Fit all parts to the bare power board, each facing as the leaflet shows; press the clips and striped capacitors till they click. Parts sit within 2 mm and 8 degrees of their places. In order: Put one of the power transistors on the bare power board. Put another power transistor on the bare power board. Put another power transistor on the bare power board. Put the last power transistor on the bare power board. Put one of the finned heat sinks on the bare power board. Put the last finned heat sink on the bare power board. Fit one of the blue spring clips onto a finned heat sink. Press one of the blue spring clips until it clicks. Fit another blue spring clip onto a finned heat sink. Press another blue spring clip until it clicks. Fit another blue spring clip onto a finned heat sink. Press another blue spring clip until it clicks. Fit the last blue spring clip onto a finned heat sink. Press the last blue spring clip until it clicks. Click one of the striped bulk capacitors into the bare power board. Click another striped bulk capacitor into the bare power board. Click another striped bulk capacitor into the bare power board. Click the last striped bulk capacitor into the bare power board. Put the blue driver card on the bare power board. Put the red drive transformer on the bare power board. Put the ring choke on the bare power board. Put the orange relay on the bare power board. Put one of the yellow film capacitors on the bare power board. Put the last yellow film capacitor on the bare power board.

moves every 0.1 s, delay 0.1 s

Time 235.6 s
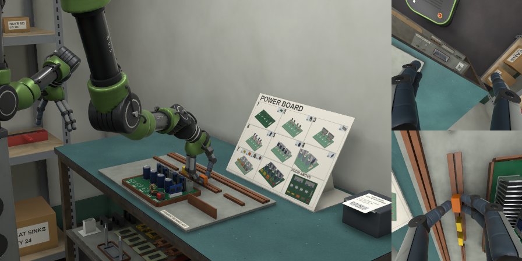C516 R503652645515598510419518444015t500483646i512515647m488515647e449575554 L375619684500600500411500546126t500575645i512426647m488426647e358579598

Rt500508497m500495498
hold
Rm500494498
hold
hold
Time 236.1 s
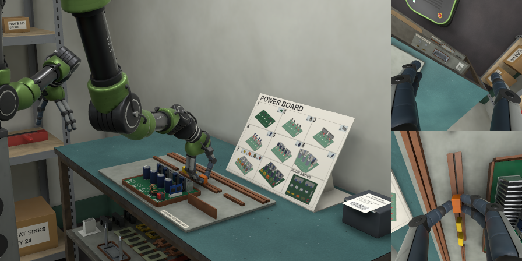C516 R503652645515598510419518444012t500485645i512515646m488515646e449575554 L375619684500600500411500546126t500575645i512426647m488426647e358579598

R500491499
R499481498
R495469497
R488461494
R475460489
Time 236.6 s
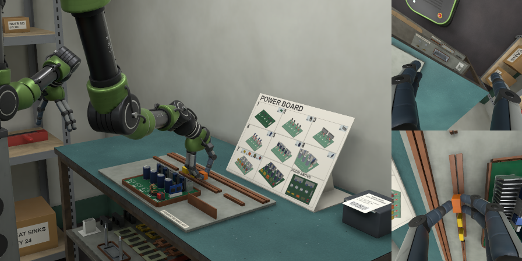C516 R503648645515598510419518444012t500485645i512515646m488515646e448575552 L375619684500600500411500546126t500575645i512426647m488426647e358579598

R461465484
R445476478
R433486474
R426494471
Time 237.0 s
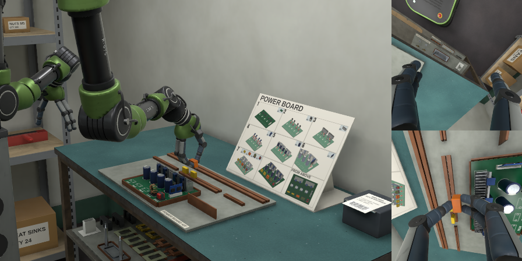C516 R493636641515598511419518444012t500485644i512515646m488515646e443578544 L375619684500600500411500546126t500575645i512426647m488426647e358579598

R425500470
R431508472
R441517476
R456526482
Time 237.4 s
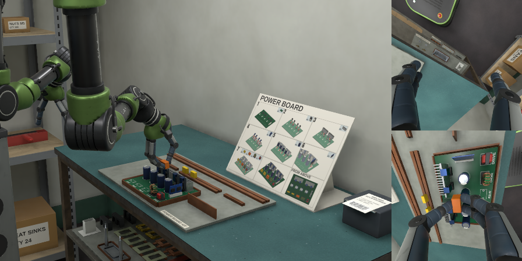C516 R470636633515598511419519444012t500486644i512515646m488515646e438579531 L375619684500600500411500546126t500575645i512426647m488426647e358579598

R471532488
R484531493
R492525496
R497516498500500501500
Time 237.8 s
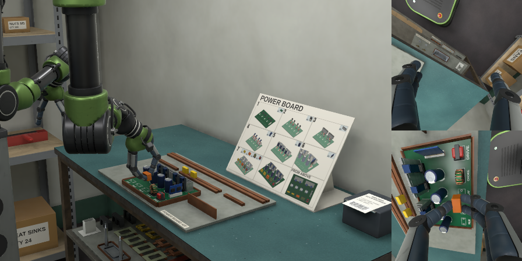C516 R459644628515598510419518444012t500486644i512515646m488515646e438579527 L375619684500600500411500546126t500575645i512426647m488426647e359579598

hold
hold
hold
hold
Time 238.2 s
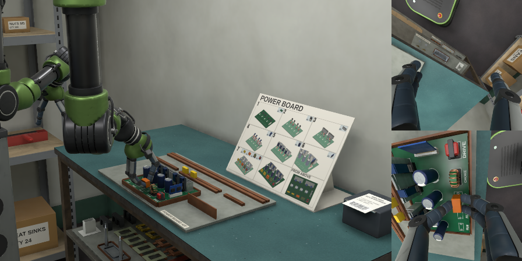C516 R458648628514598510419518444012t500486644i512515646m488515646e438579528 L375619684500600500411500546126t500575645i512426647m488426647e359579598

hold
R499501499
R499503499
R499504499
R500505499
R500505499
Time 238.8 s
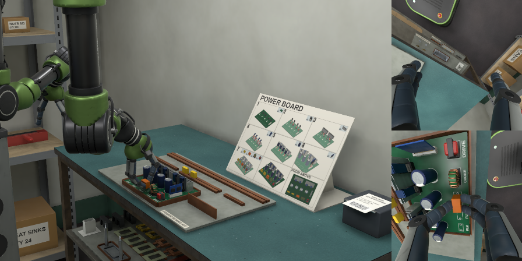C516 R458649628514598510419518444012t500486644i512515646m488515646e438579528 L375619684500600500411500546126t500575645i512426647m488426647e358579598

R500505499
R500505499
R500505499
hold
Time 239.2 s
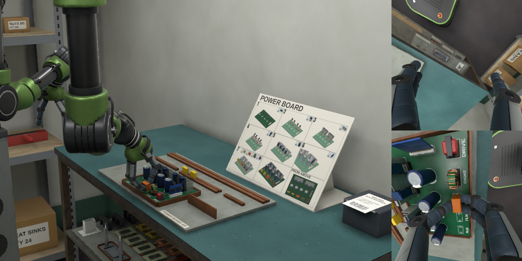C516 R458651628514598510419517444012t500486644i512515646m488515646e438579528 L375619684500600500411500546126t500575645i512426647m488426647e358579598

hold
hold
R499500499t500504499i500495499m500495499
Rt500502500i500498500m500498500
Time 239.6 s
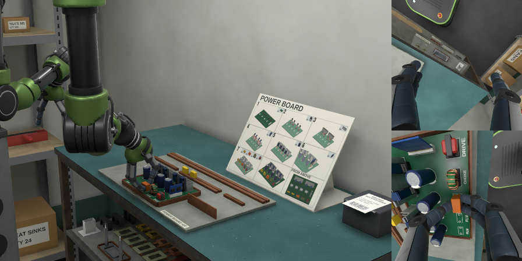C516 R458652628514598510419518444012t500485645i512514646m488515646e438579529 L375619684500600500411500546126t500575645i512426647m488426647e359579598

R500499499t500499500i500501500m500501500
Rt500498500i500502500m500503500
R500500499i500502500
hold
hold
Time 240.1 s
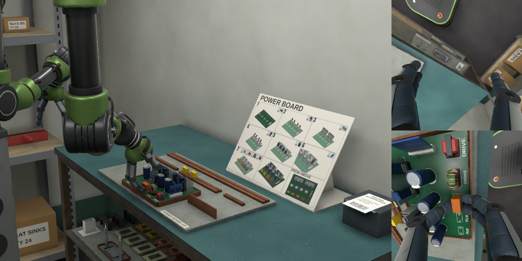C516 R458652628514598510419517444017t500483645i512516647m488517646e438579529 L375619684500600500411500546126t500575645i512426647m488426647e358579598

Ri500502500
R499498499t500499500
R500491499t500498500m500501500
R500482500t500499500i500499500m500500501
R503471501i500499500
R506463504
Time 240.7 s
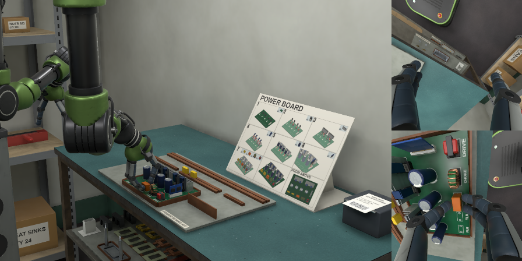C516 R458650628514598510419518444020t500481645i512518647m488518646e438579528 L375619684500600500411500546126t500575645i512426647m488426647e359579598

R514462510
R524467517
R537479527m500500499
R547490535
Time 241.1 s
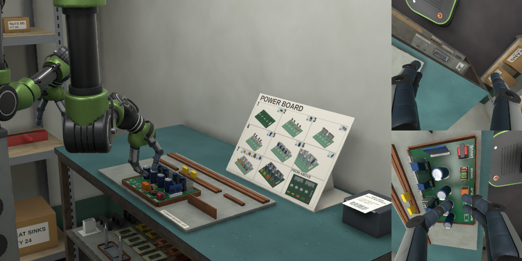C516 R462639631514598510419517444019t500481645i512517647m488518647e438579529 L375619684500600500411500546126t500575645i512426647m488426647e359579598

R556500542
R560505545
R559509543
R554512539
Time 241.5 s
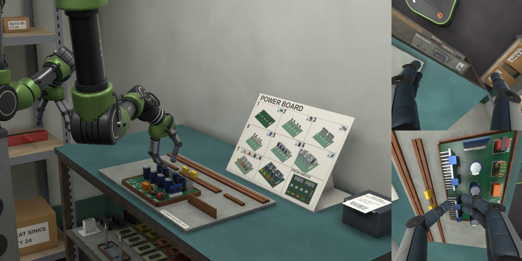C516 R478637643514599510419517444019t500481645i512517647m488518646e440578543 L375619684500600500411500546126t500575645i512426647m488426647e359579598

R544515531
R533518524
R521518514
R511516507
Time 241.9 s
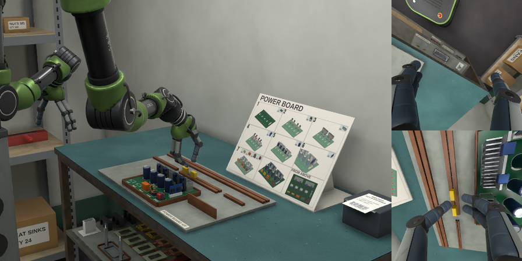C516 R493642655514599510419517444019t500481645i512517647m488518646e447574558 L375619684500600500411500546126t500575645i512426647m488426647e358579598

R504511502
hold
hold
hold
